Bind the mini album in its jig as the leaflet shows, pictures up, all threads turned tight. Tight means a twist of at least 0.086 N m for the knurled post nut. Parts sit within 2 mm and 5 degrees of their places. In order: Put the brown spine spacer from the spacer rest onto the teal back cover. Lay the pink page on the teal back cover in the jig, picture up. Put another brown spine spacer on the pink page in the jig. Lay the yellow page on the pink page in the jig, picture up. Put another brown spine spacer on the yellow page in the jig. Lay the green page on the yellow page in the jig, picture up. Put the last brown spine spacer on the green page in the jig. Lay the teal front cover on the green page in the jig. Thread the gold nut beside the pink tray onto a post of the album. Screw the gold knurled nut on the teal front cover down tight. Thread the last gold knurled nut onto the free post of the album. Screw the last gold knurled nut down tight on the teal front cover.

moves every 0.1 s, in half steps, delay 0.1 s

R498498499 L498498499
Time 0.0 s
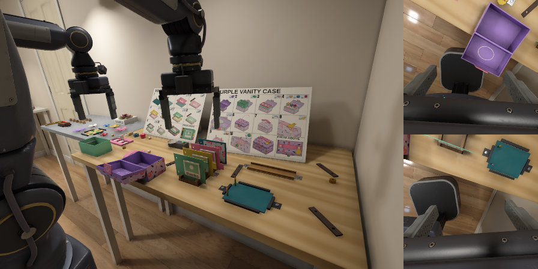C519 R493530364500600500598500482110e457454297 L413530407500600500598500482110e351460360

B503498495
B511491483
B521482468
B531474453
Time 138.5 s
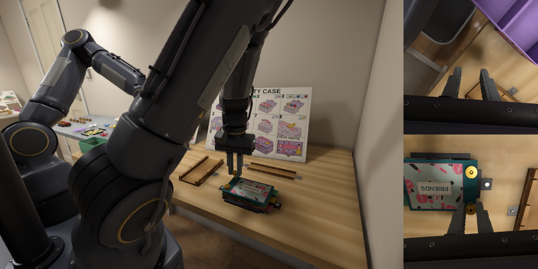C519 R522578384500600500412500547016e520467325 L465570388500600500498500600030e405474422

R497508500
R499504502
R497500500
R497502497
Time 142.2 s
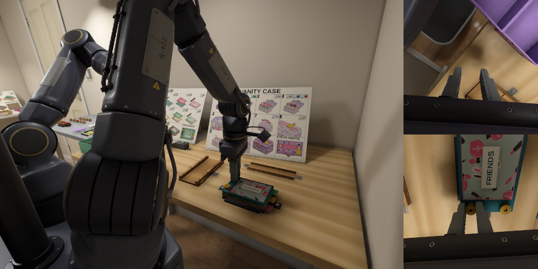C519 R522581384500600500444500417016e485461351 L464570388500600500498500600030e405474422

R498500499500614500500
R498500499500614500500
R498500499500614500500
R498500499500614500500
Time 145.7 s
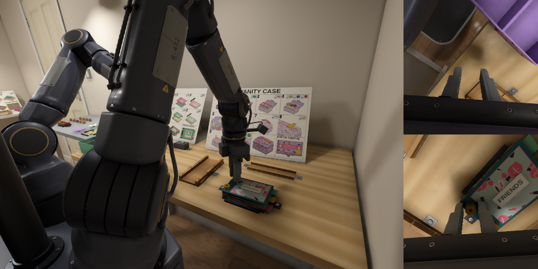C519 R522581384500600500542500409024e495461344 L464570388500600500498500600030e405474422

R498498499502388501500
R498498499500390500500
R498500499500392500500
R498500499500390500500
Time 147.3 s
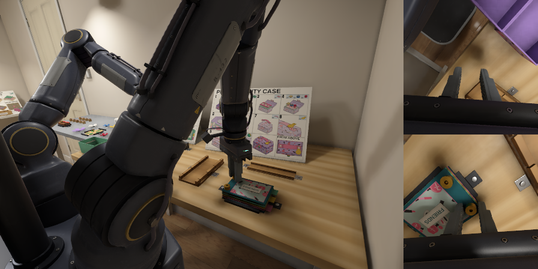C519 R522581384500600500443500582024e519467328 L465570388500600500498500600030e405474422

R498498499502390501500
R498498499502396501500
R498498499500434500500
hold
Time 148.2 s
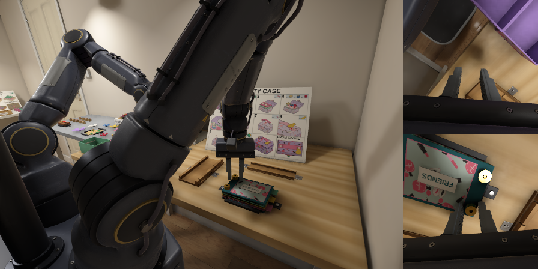C519 R522581384500600500401500516018e523470326 L465570388500600500498500600030e405474422

hold
hold
R497498500501548498496
R497498500500594500500
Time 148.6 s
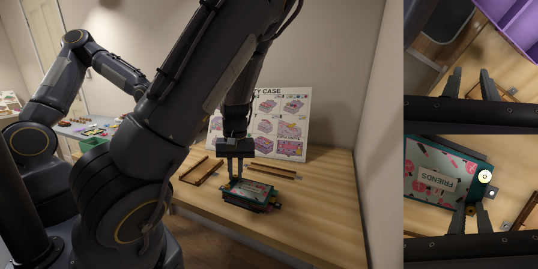C519 R522581384500600500404500529016e522469326 L465570388500600500498500600030e405474422

R498498499500612500500
R498498499500610500500
R498498499500612500500
R498498499500612500500
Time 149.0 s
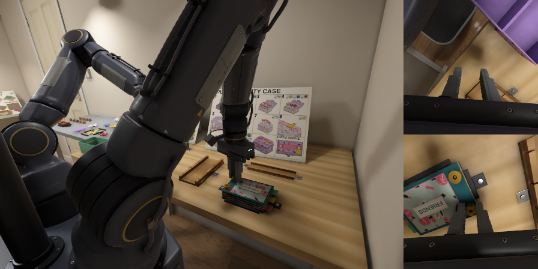C519 R522581384500600500447500585016e519467328 L465570388500600500498500600030e405474422

R498498499500614500500e472486521
R498498499500614500500
R498498499498610499500
R498498499497612500500
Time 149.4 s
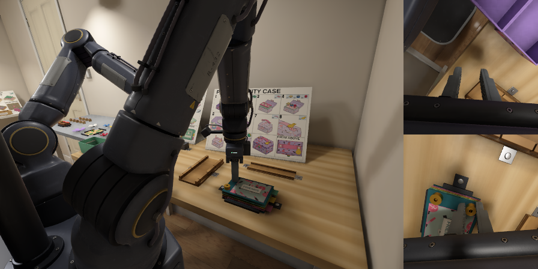C519 R522581384500600500539500592016e512464333 L465570388500600500498500600030e405474422

R498498499500610500500
R498498499500610500500
R498498499500612500500
R497498500500612500500
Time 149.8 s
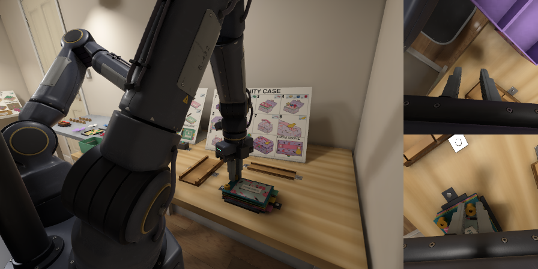C519 R522581384500600500594500533016e507462336 L464570388500600500498500600030e405474422

R497498500500610500500
R498498499500614500500
R498498499500614500500
R498500499500614500500
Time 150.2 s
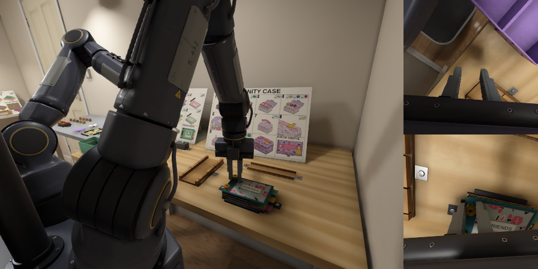C519 R522581384500600500588500452016e500461340 L464570388500600500498500600030e405474422

R498500499500612500500e464500527
R498498499500610500500
R498498499500610500500
R498500499500614500500
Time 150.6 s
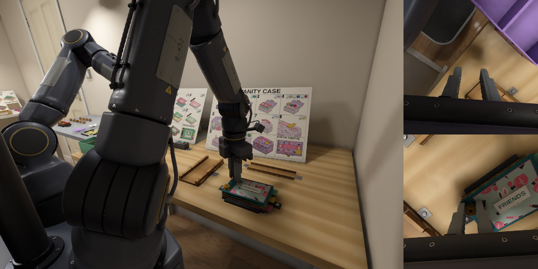C519 R522581384500600500523500403016e493461346 L464570388500600500498500600030e405474422

R498500499500610500500
R498498499500610500500
R498498499500612500500
R498500499500610500500
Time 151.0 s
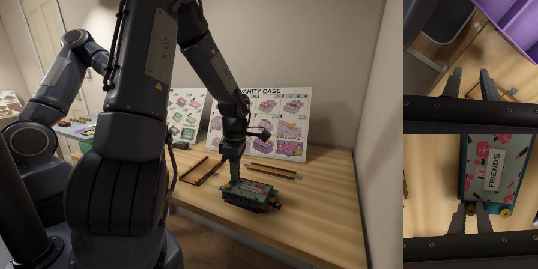C519 R522581384500600500444500417016e484462351 L464570388500600500498500600030e405474422

R498500499500614500500
R498500499500610500500
R498500499500614500500e449524541
R498500499500612500500
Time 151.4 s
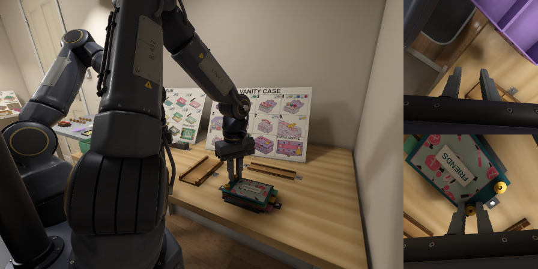C519 R522581384500600500401500488016e475465359 L464570388500600500498500600030e405474422

R498500499500610500500
R498500499500604500500
R498500499500566500500
hold
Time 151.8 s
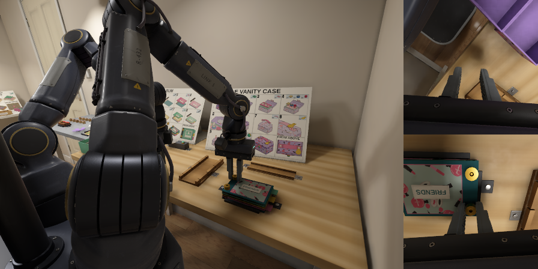C519 R522581384500600501416500554016e467470365 L464570388500600500498500600030e405474422

hold
hold
R498498499500500500510
R498498499500500500508
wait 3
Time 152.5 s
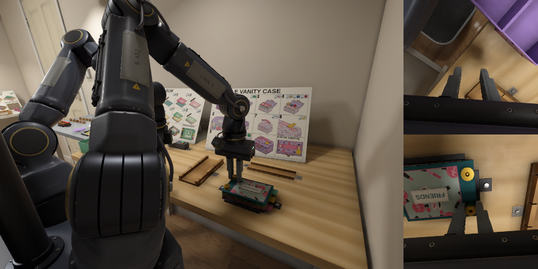C519 R522581384500600501416500555022e466470365 L464570388500600500498500600030e405474422

hold
R500500497500474500500
R500500497500430500500
R501498498500402500500
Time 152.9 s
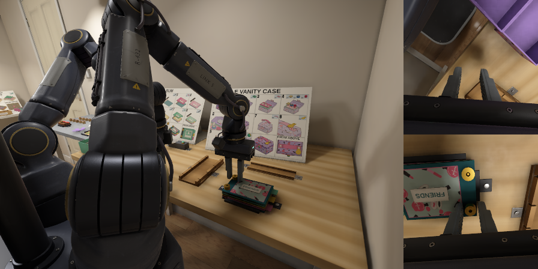C519 R522581384500600500409500542024e469468363 L464570388500600500498500600030e405474422

R500498500500390500500
R500498500500388500500
R498498499500388500500
R498498499500390500500
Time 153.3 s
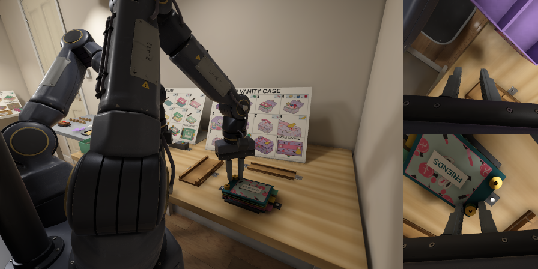C519 R522581384500600500407500463024e479464356 L464570388500600500498500600030e405474422

R498500499500388500500
R500498497500388500500
R500498497500390500500
R498498499502388501500
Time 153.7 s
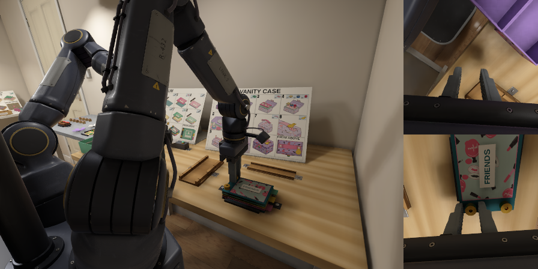C519 R522581384500600500466500406024e488461349 L464570388500600500498500600030e405474422

R498498499502390501500
R498498499500386500500
R498498499500388500500
R498498499500390500500
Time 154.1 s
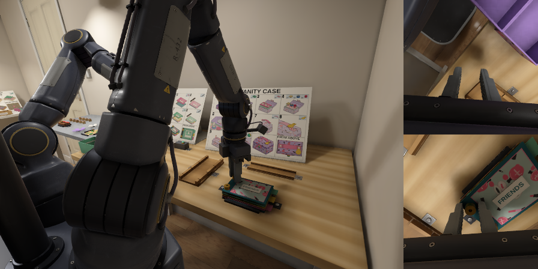C519 R522581384500600500547500412024e496461343 L464570388500600500498500600030e405474422

R498498499501390498500
R498500499500388500500
R498500499500388500500
R498498499500390500500
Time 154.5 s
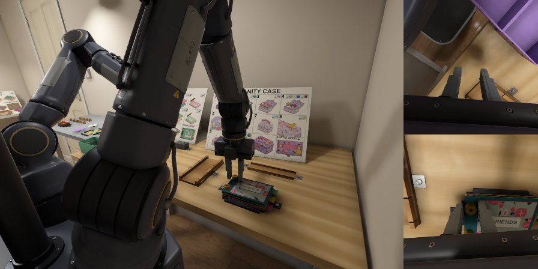C519 R522581384500600500597500477024e503462338 L464570388500600500498500600030e405474422

R498498499500390500500
R498498499500390500500
R498498499500388500500e522506487
R498498499500388500500
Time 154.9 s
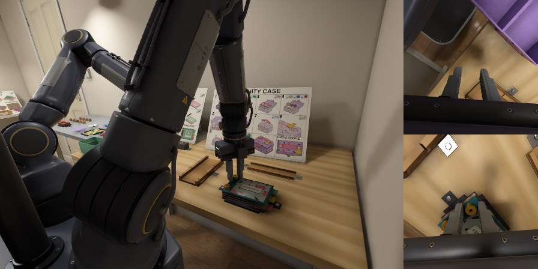C519 R522581384500600500589500546024e508463335 L464570388500600500498500600030e405474422

R498498499500390500500
R498500499500390500500
R498500499502388501500
R498498499502388501500
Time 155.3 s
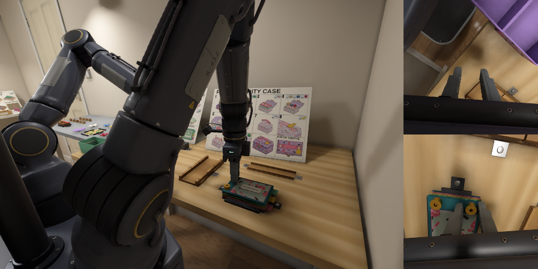C519 R522581384500600500514500599024e515465331 L464570388500600500498500600030e405474422

R498498499500390500500
R498498499501388498500
R498500499500388500500
R498498499500386500500
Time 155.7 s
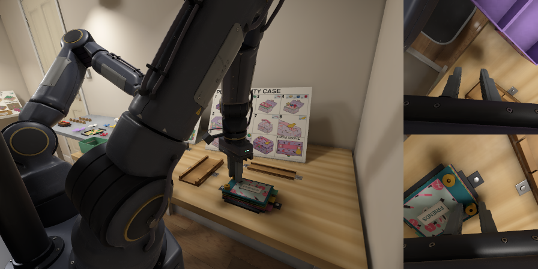C519 R522581384500600500436500577024e520467328 L464570388500600500498500600030e405474422

R499498502500388500500
R498498499500416500500
R498498499500458500500
hold
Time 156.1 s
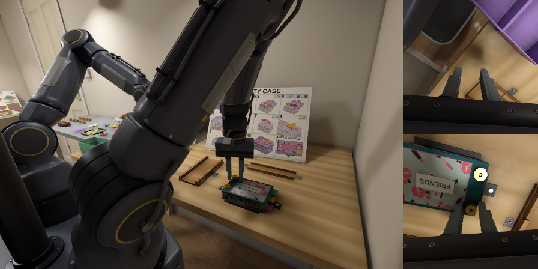C519 R522581384500600500402500521024e523469326 L465570388500600500498500600030e405474422

hold
R498500499500502500489
hold
hold
hold
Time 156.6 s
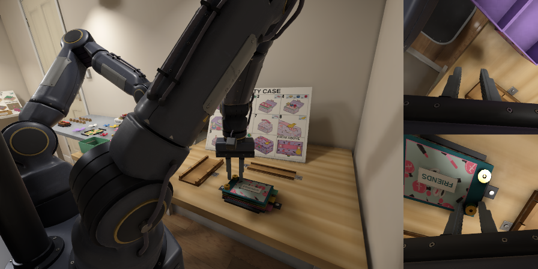C519 R522581384500600500401500517024e523470326 L465570388500600500498500600030e405474422

hold
hold
R498498499501500498494
hold
hold
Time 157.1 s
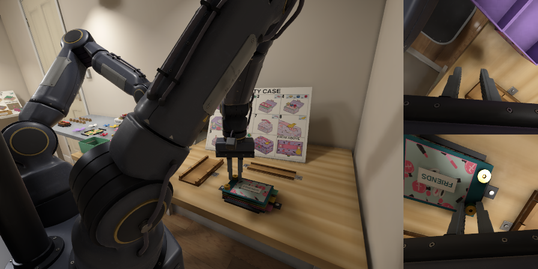C519 R522581384500600500401500517017e523470326 L465570388500600500498500600030e405474422

R498498499500546500500
R498498499500592500500
R497498500500610500500e474484518
R497498500500612500500
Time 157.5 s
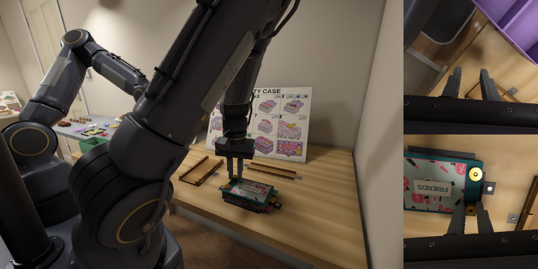C519 R522581384500600500412500548017e521468327 L465570388500600500498500600030e405474422

R497498500500610500500
R498498499500612500500
R498498499500610500500
R498500499500614500500
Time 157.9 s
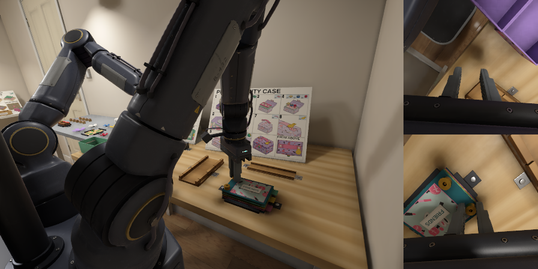C519 R522581384500600500476500597017e516465330 L465570388500600500498500600030e405474422

R498498499500612500500
R498498499500610500500
R498500499500612500500
R498500499500612500500
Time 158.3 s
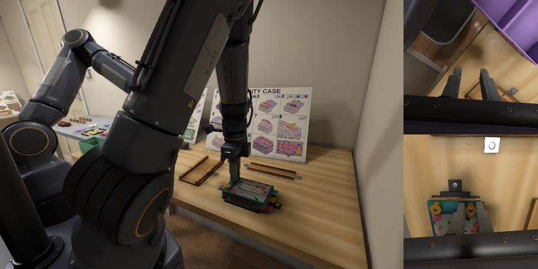C519 R522581384500600501565500576017e510463334 L464570388500600500498500600030e405474422

R498498499500610500500
R498500499499614502500
R498500499499610502500e468494525
R498500499500612500500
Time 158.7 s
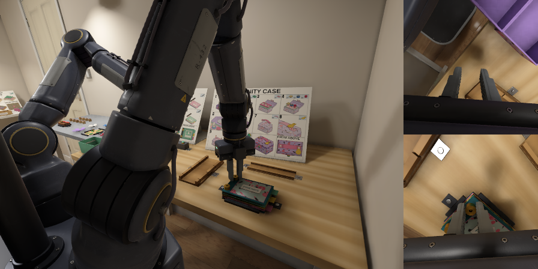C519 R522581384500600501599500513017e506462336 L464570388500600500498500600030e405474422

R498500499498610499500
R498500499500614500500
R498500499500612500500
R498500499500610500500
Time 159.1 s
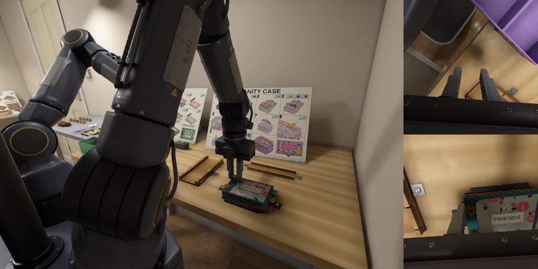C519 R522581384500600500568500427017e496461343 L464570388500600500498500600030e405474422

R498500499500610500500
R498500499500612500500
R498500499500614500500
R498500499500614500500
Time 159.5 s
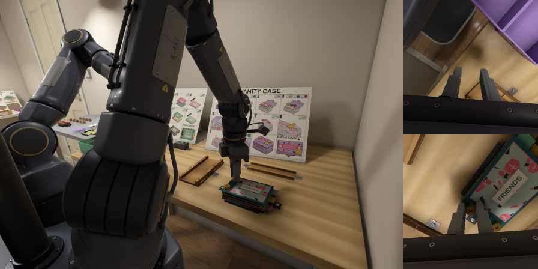C519 R522581384500600500493500400017e489461348 L464570388500600500498500600030e405474422

R498500499500612500500
R498500499500612500500
R498500499500610500500
R498500499500614500500
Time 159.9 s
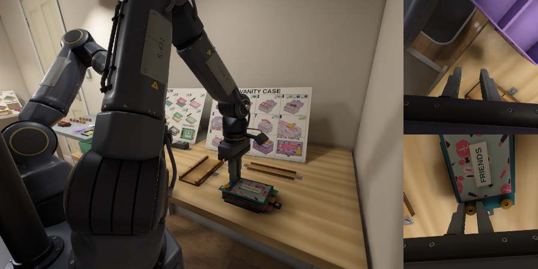C519 R522581384500600500421500439017e480463355 L464570388500600500498500600030e405474422

R498500499500614500500
R498500499500612500500
R498500499500608500500
R498500499500604500500
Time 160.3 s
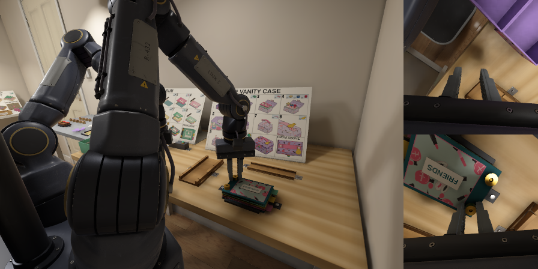C519 R522581384500600501402500518017e471467362 L464570388500600500498500600030e405474422

R498500499500566500500
R498500499500524500500
hold
hold
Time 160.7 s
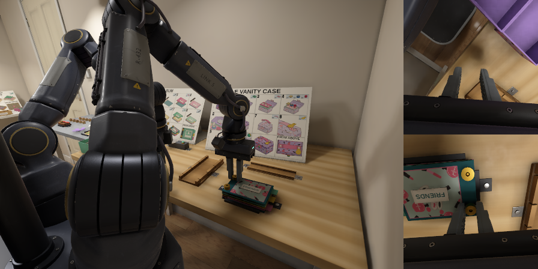C519 R522581384500600501416500555017e467470365 L464570388500600500498500600030e405474422

R498500499500500500510
R498500499500500500507
hold
hold
R500498497500476500500
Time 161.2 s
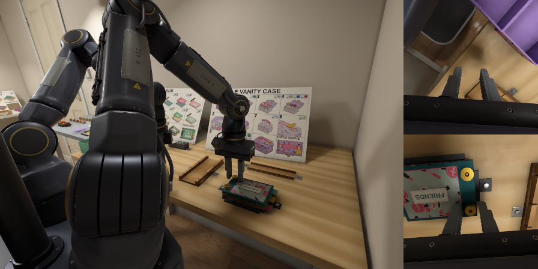C519 R522581384500600500416500555024e467470365 L464570388500600500498500600030e405474422

R500498497500430500500
R500498497500400500500
R500498500500390500500
R500498500500390500500
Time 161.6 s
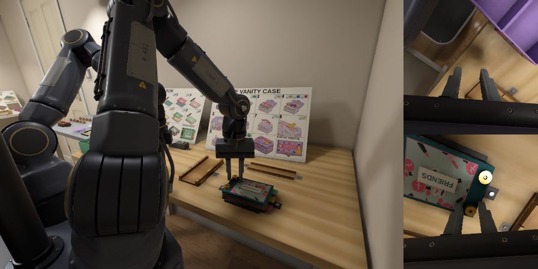C519 R522581384500600500400500493024e475465359 L464570388500600500498500600030e405474422

R498498499500388500500
R498498499500388500500
R498498499500388500500
R500498500500388500500
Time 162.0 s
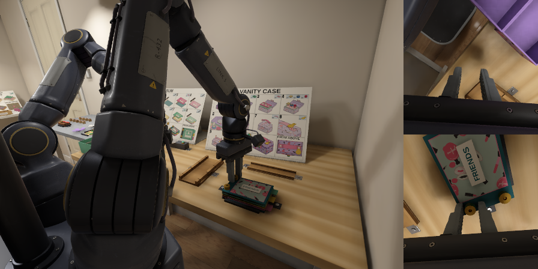C519 R522581384500600500438500422024e484462352 L464570388500600500498500600030e405474422

R498498499500386500500
R498498499500386500500e537496476
R498498499500388500500
R498498499502388501500
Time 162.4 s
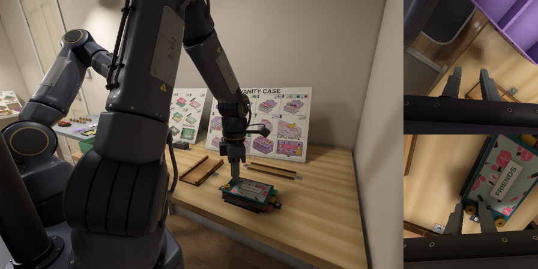C519 R522581384500600500517500402024e492461346 L464570388500600500498500600030e405474422

R500500497502388501500
R500500497500388500500
R498498499500388500500
R497498500500390500500
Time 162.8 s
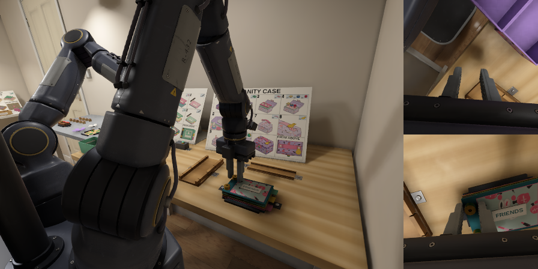C519 R522581384499600500585500447024e500461340 L464570388500600500498500600030e405474422

R498498499501390498500
R498498499501388498500
R498498499500388500500
R498498499500388500500
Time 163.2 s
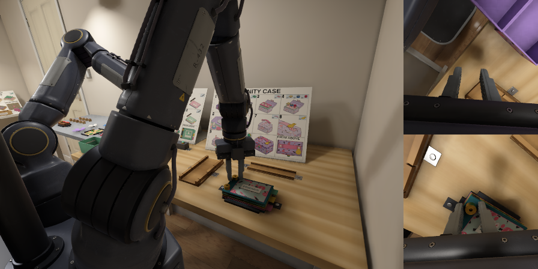C519 R522581384500600500596500527024e507462336 L464570388500600500498500600030e405474422

R498498499500388500500
R498500499500390500500
R498500499500390500500e519508490
R498498499500388500500
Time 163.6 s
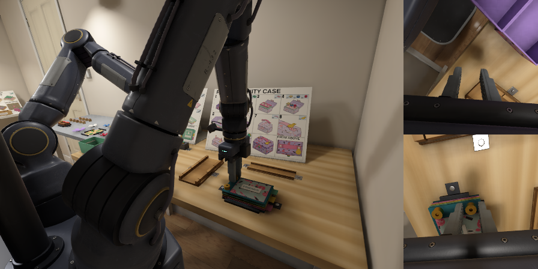C519 R522581384500600500544500590024e512464333 L465570388500600500498500600030e405474422

R498498499501388498500
R498498499501390498500
R498498499500388500500
R498498499500388500500
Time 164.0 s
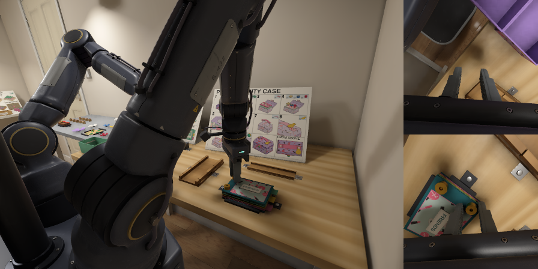C519 R522581384500600500462500593024e517466329 L464570388500600500498500600030e405474422

R498500499500390500500
R498500499500388500500
R497498500500390500500
R498498499500412500500
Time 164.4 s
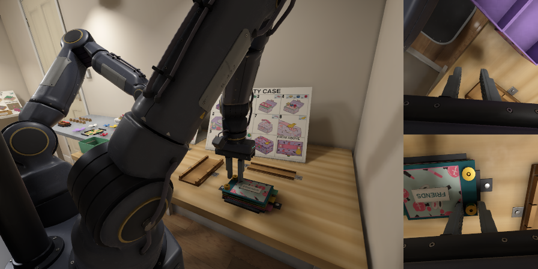C519 R522581384500600500406500535024e522469326 L465570388500600500498500600030e405474422

R498498499500458500500
R497498500500490500500
hold
R498500499500500500476
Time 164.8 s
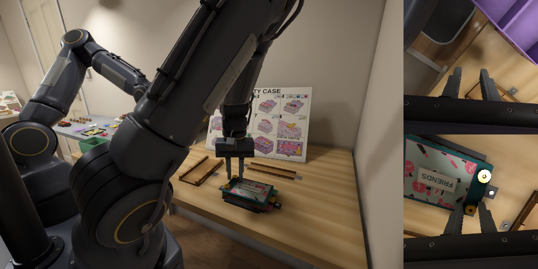C519 R522581384500600500401500516024e523470326 L465570388500600500498500600030e405474422

hold
hold
R498498499
hold
hold
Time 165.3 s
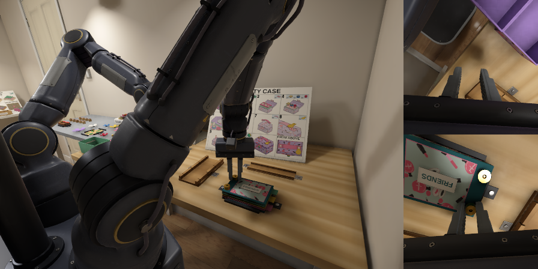C519 R522581384500600500401500516016e523470326 L465570388500600500498500600030e405474422

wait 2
R498498499500544500500
R498498499500590500500
R498498499500606500500
R498498499500606500500
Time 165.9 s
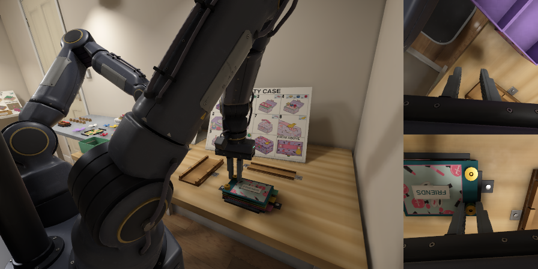C519 R522581384500600500422500563016e520468327 L464570388500600500498500600030e405474422

R498498499500608500500
R497498500500606500500
R497498500500606500500
R498498499500608500500e473488519
